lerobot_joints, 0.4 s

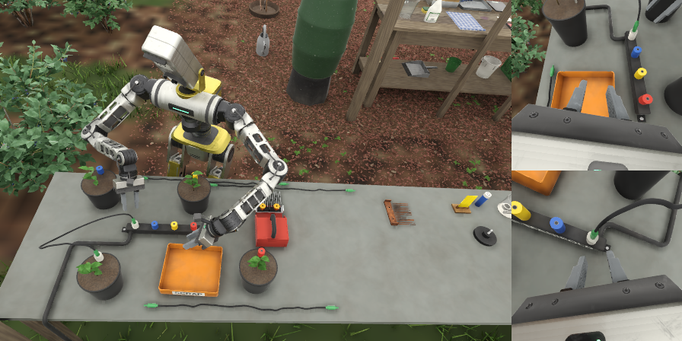R joints 55 29 -63 111 40 -85 13, 484 -50 106, 49 21 -85, 75 -60 28, 36. L joints 68 57 -66 78 114 -63 -74, 558 256 158, 30 -66 -69, -95 -19 -23, 36. Torso joints 417. Base. Camera 1066 605 1295, -63 -16 -76, -35 93 9
{"right_j1.pos": 54.8, "right_j2.pos": 28.8, "right_j3.pos": -62.6, "right_j4.pos": 111.4, "right_j5.pos": 40.5, "right_j6.pos": -85.1, "right_j7.pos": 12.8, "right_grip.pos": 33, "left_j1.pos": 68.0, "left_j2.pos": 57.4, "left_j3.pos": -65.8, "left_j4.pos": 78.2, "left_j5.pos": 114.1, "left_j6.pos": -63.2, "left_j7.pos": -74.1, "left_grip.pos": 33, "t1.pos": 417.5, "forward.pos": 0.0, "left.pos": 0.0, "turn_left.pos": 0.0}

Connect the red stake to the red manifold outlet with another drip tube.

{"right_j1.pos": 55.1, "right_j2.pos": 28.6, "right_j3.pos": -62.7, "right_j4.pos": 110.7, "right_j5.pos": 41.0, "right_j6.pos": -85.3, "right_j7.pos": 12.0, "right_grip.pos": 33, "left_j1.pos": 67.9, "left_j2.pos": 58.0, "left_j3.pos": -65.8, "left_j4.pos": 78.7, "left_j5.pos": 113.7, "left_j6.pos": -63.9, "left_j7.pos": -74.5, "left_grip.pos": 33, "t1.pos": 417.5, "forward.pos": -0.1, "left.pos": 0.0, "turn_left.pos": 0.0}
